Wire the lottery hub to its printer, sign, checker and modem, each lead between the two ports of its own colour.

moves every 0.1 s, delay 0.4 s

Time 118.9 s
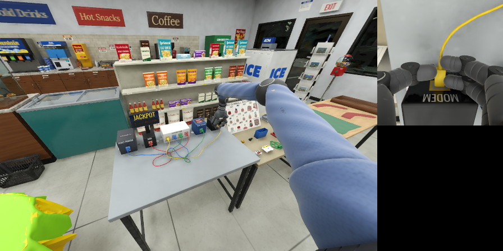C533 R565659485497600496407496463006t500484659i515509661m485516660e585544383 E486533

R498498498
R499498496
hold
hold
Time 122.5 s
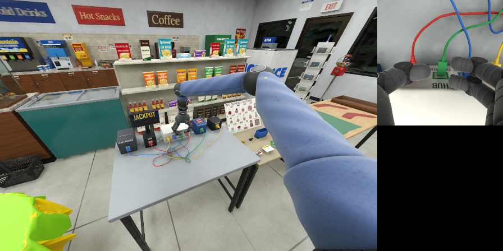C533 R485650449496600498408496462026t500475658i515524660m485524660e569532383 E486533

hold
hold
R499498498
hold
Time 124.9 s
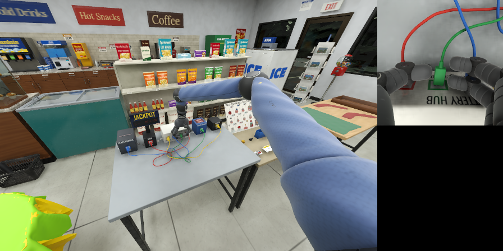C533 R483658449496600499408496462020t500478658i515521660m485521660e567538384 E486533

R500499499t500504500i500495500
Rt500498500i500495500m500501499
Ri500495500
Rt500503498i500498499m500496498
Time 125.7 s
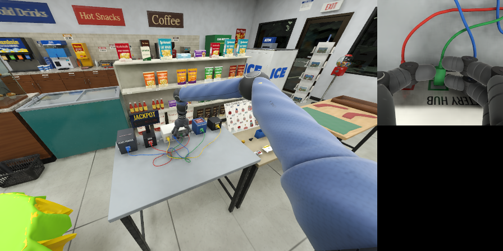C533 R484658449496600498408496462010t500481659i515510660m485517660e567538384 E486533

hold
hold
hold
hold
hold
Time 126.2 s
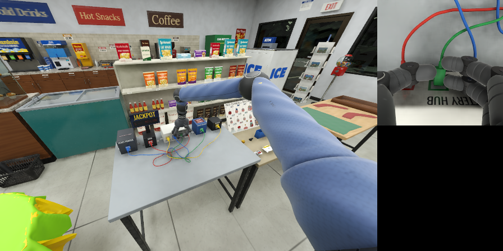C533 R484658449496600498408496462008t500483658i515511659m485516660e567538384 E486533

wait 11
R499499500
R498499502
R497499503
R497499504
R497499504
R497499505
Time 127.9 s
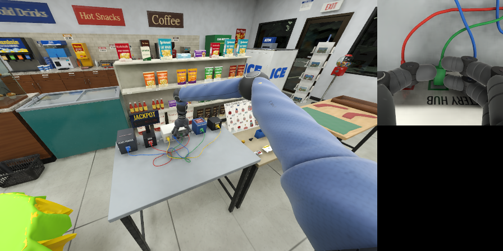C533 R483658449496600498408496462008t500483658i515511659m485516660e567538384 E486533

R497499505
hold
R499499501
R500499497499502499500
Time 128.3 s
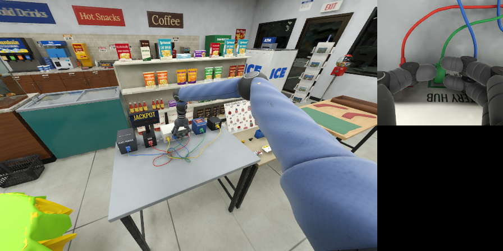C533 R483658451496600499408496461007t500483658i515510659m485516659e565538385 E486533

R500499497
hold
hold
Rt500501499m500499500
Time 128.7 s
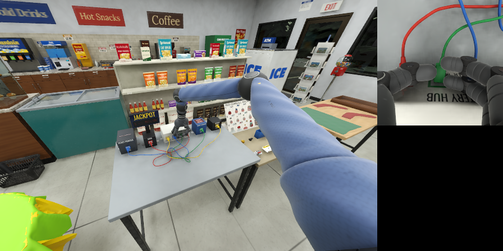C533 R483658451496600499408496460007t500483658i515510659m485516659e566538384 E486533

R500499498t500499500m500499500
Rt500498500i500502500m500502500
R500499498t500497500i500503500m500503500
Rt500496500i500505500m500505500
Rt500495500i500509500m500507500
R500500497i500509501m500507501
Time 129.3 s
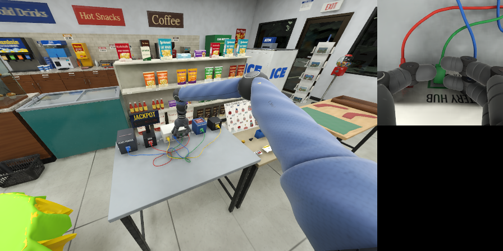C533 R483658450496600499408496461007t500483658i515510659m485516659e566538384 E486533

R500501495m500504501
Rm500501501
Rt500499501m500500501
R500501498
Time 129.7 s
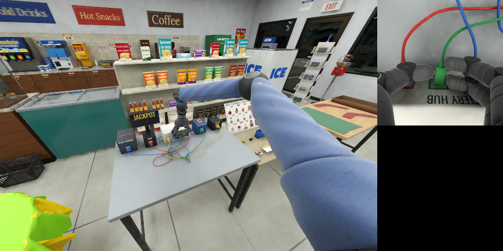C533 R483658450496600498408496462018t500478658i515516659m485522659e566538384 E486533

hold
Rt500498501
Rt500504501i500496500m500495500
Rt500505501
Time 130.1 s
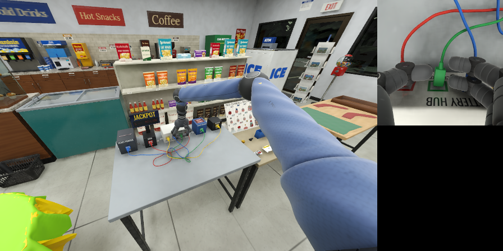C533 R484658449497600499408496462022t500478658i515521660m485523660e567538384 E486533

Ri500496500m500495500
Rt500503500i500496501m500495500
Rt500503500i500496501m500495500
Rt500498499i500495500m500495499
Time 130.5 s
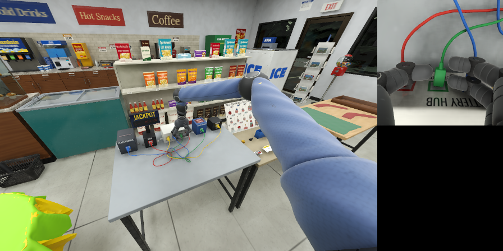C533 R484658449497600499408496462017t500480659i515519660m485521660e567538384 E486533

Ri500495500m500498500
Ri500495500m500500499
Rt500499500i500495500
Rt500502500i500499499m500498499
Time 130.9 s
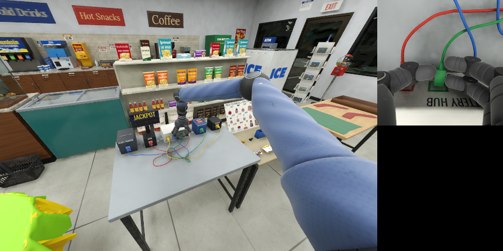C533 R484658449496600498408496462011t500483659i515514660m485518661e567538384 E486533

Rt500512494i500492494m500490496
Rt500520488i500485490m500483492
Rt500524484i500480487m500480489
Rt500523484
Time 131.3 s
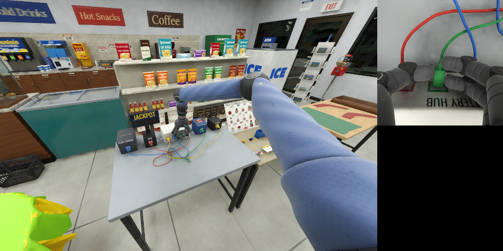C533 R484658449496600498408495462011t500480658i515510661m485518659e567538384 E486533

Rt500524484i500478486m500480489
hold
Rt500524483
R499500499i500478485
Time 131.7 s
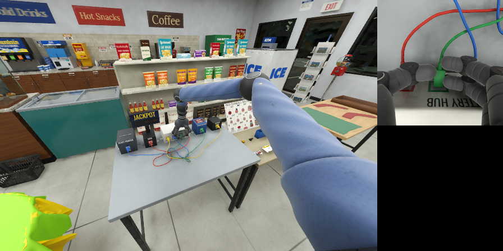C533 R484658449496600498408496462007t500483658i515510660m485515659e567538384 E486533

R498500500
R497500502
R497500504
R496500505
R496500506
R495501507
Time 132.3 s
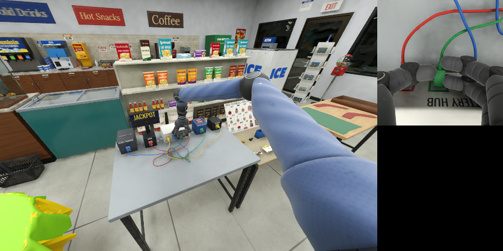C533 R484658449496600498408496462007t500483658i515510661m485515659e567538384 E486533

Rt500525483m500478488
R496501505
R497501502
R498501499
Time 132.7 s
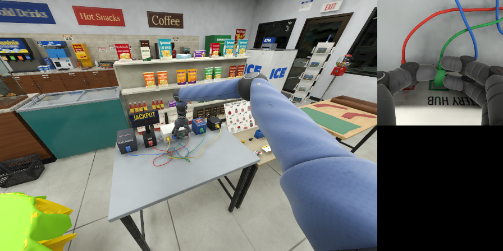C533 R483658451497600498408496462007t500483658i515509661m485516659e565539385 E486533

R498501499
R498501499
hold
hold
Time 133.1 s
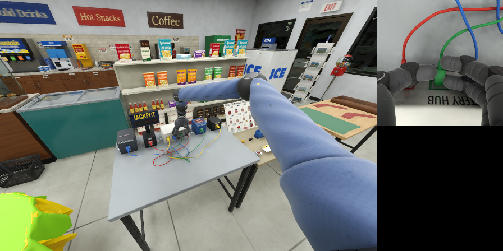C533 R483658451497600499408496462006t500483658i515509661m485516659e565539385 E486533

R498501498
R499501497e498500500
R499501496
hold
hold
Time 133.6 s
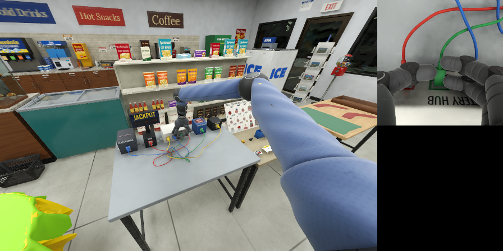C533 R484658450496600499408496462006t500483658i515509661m485516659e566538385 E486533

hold
hold
hold
hold
hold
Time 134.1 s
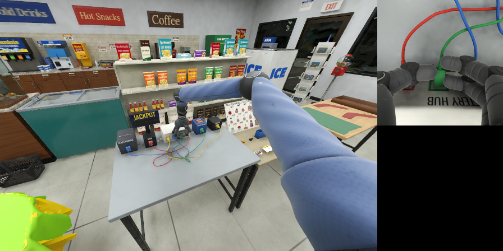C533 R484658449496600499408496462006t500484658i515509661m485516659e567537384 E486533

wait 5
Ri500478484
R499501499t500521488i500483489m500482492
R498501499t500504502i500502501m500499503
Rt500480511i500526509m500516508
R498500499t500472511i500532509m500526511
R499499498t500469509i500531508m500530511
R500495496t500477503i500515503m500530509
R501490493t500485500m500529506
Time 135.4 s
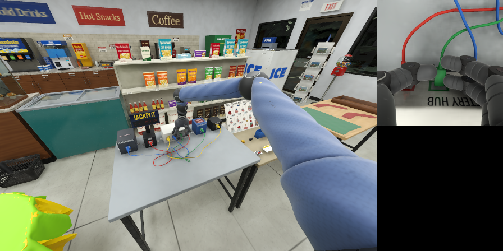C533 R484658449496600499408496462007t500484660i515511663m485516661e567538384 E486533

R501483489t500490498m500527504
R503474483503499500500t500497497m500522502
R506468478506500501500t500504499
R510464472509500502500t500506502m500493499e541478488
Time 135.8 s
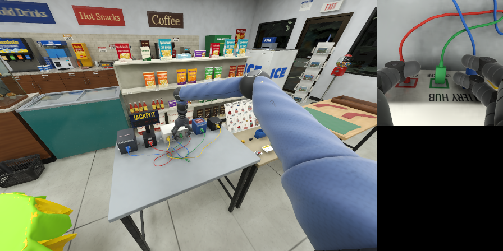C533 R484656449496600499407496462060t500456669i515542672m485535671e567537384 E486533

R512465468511500502500t500506503m500486498
R513468466512500503500m500486498
R513471465513500503500t500502501m500492499
R512472465513500503500
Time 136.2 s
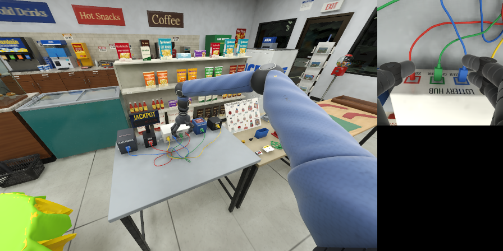C533 R487645442495600505407497462076t500452668i515542672m485559674e577530381 E486533

R512473464512500503500m500498500e536486482
R512474466511500503500
R511475468510500502500
R510479473507500501500
